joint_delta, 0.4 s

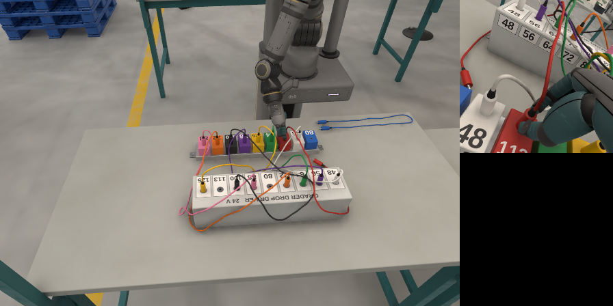R joints 8 19 -32 141 102 40 -114, 375 -112 77, 6 30 -95, 98 -18 1, 2, tips 13 29 104, 13 49 105, 6 38 52. Torso joints 582. Base. Camera 1086 -338 748, -69 4 -72, 7 100 -1

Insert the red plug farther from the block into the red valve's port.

R495468493502456481540503t500497500i500503501m500500500 B500500500
